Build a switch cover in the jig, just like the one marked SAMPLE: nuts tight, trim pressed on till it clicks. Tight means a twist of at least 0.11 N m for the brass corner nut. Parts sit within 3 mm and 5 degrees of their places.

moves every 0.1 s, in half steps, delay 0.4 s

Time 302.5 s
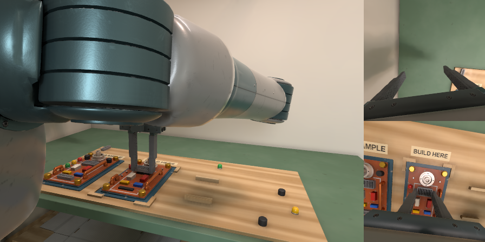C512 R476575421500600500595500470049e553514386 L385557504500600500600500494128e348493426

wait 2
R500500496
hold
R500504496
R500506496
R500506496
R502504498
hold
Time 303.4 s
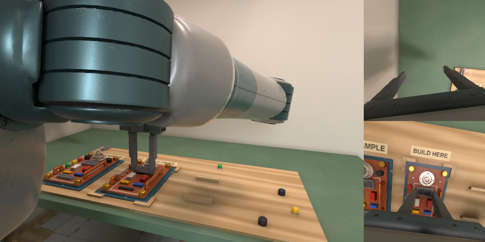C512 R476576420500600500595500470049e553515386 L385557504500600500600500494128e348493426

R500502498
hold
hold
R500502498
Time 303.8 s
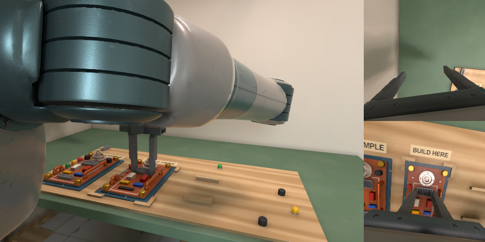C512 R476577420500600500595500470049e553515386 L385557504500600500600500494128e348493426

R500506498
R500510498
R500510498
R500512500
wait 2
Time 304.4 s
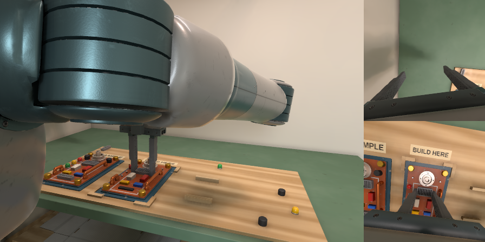C512 R476577420500600500595500470049e553516386 L385557504500600500600500494128e348493426

R500502498
R500496498e500492502
R500494498
hold
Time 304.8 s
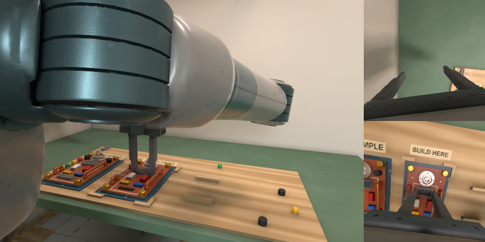C512 R476577420500600500595500470049e553516386 L385557503500600500600500494128e348493426

hold
hold
hold
hold
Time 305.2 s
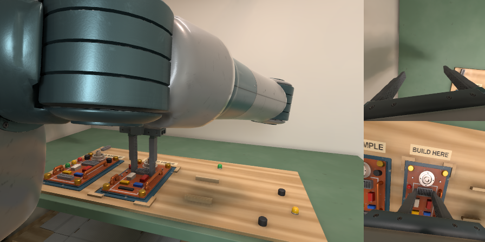C512 R476577420500600500595500470049e553515386 L385557504500600500600500494128e348493426

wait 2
R500498500
R500500500
R500502500
R500500500500500500515
R500500500500500500506
hold
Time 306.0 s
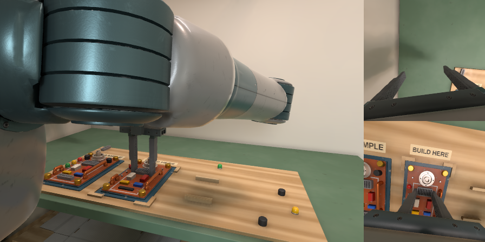C512 R476577420500600500595500470049e553515386 L385557504500600500600500494128e348493426

hold
R500498496
R500480496
R502458496
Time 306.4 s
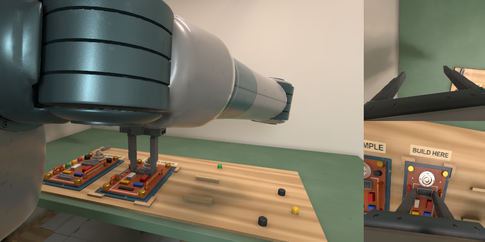C512 R476577420500600500595500470055e553515386 L385557504500600500600500494128e348493426

R520428493500496500500
R545414485500492500500
R581430477500490500500
R608462468500488500480
R626486463500486500500
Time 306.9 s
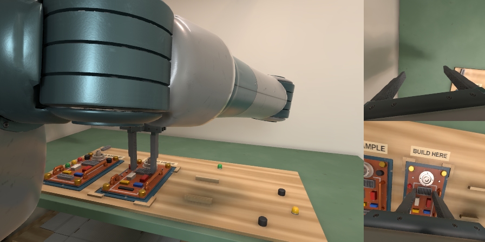C512 R477572420500600500596500471055e554512386 L385557504500600500600500494128e348493426

R632498462500486500500
R632498462500486500500
R632500462498486500500e572490392
R632500462498486500500e567488386
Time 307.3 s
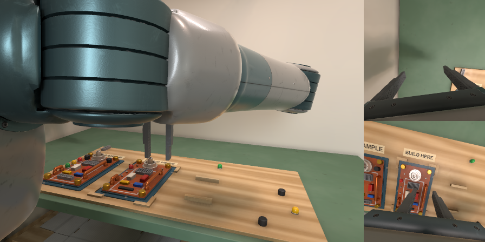C512 R493563416500600500597500477035e566506375 L385557504500600500600500494128e348493426

R632500462500486498500e559488386
R632500462500488498500e552490389
R632500462500488498500e546490389
R632498462500488500500
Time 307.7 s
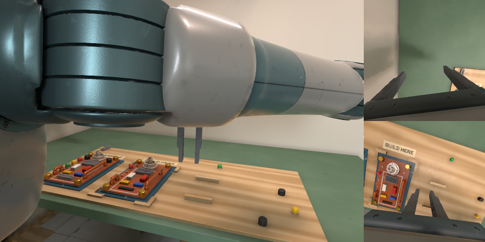C512 R515563410499600500599501486035e580505355 L385557504500600500600500494128e348493426

R632498462500486500500
R632498462500486498500
R630500462500486498500
R626512465500486498500
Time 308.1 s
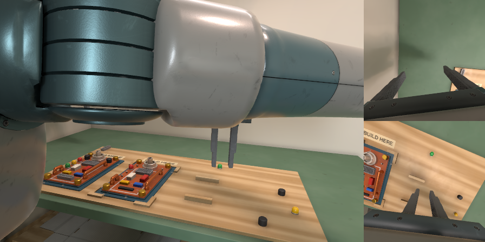C512 R538564404499600500600501493035e589503335 L385557504500600500600500494128e348493426

R616528467500488498500
R583546475500490498500
R545554485500492498500
R516546493
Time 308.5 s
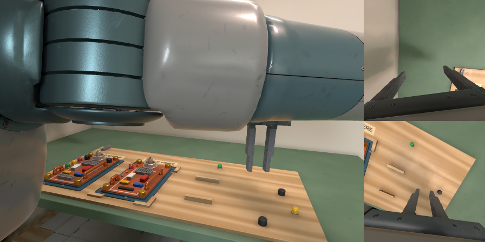C512 R558564399499600500600501501035e592502322 L385557503500600500600500494128e348493426

R502532498
R498516500
hold
R498502498
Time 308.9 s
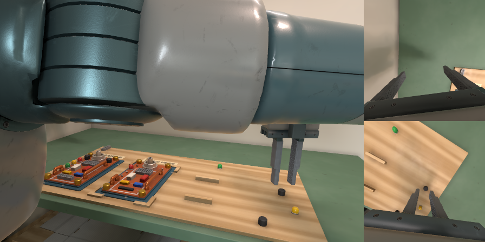C512 R572573395500600499600500507035e593502313 L385557503500600500600500494128e348493426

hold
hold
hold
hold
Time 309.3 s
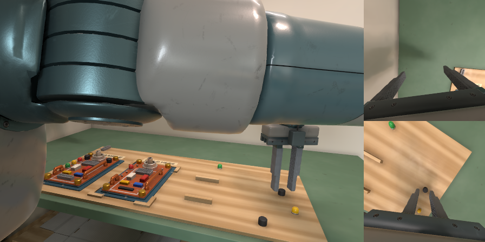C512 R572575395500600500600500507035e593503313 L385557503500600500600500494128e348493426

hold
R496496498
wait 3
R500506498
R502516498
R502520498
R500516500
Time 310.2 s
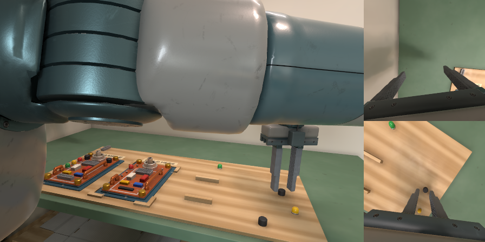C512 R572575395500600500600500507035e593503313 L385557504500600500600500494128e348493426

R500510500
hold
R498500498
hold
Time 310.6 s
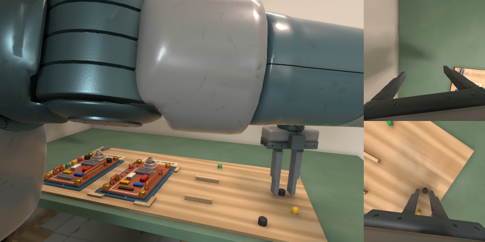C512 R572578395500600500600500507035e593503313 L385557504500600500600500494128e348493426

R498498498502500500466
hold
hold
hold
hold
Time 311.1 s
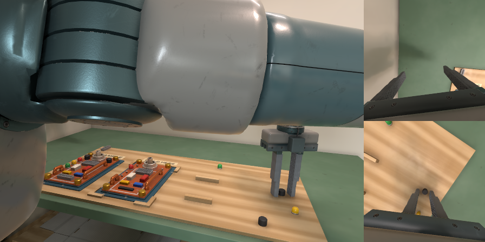C512 R572579395500600500600500507035e593504313 L385557504500600500600500494128e348493426

R498500498
hold
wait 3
R498476498
R494452500500498500500
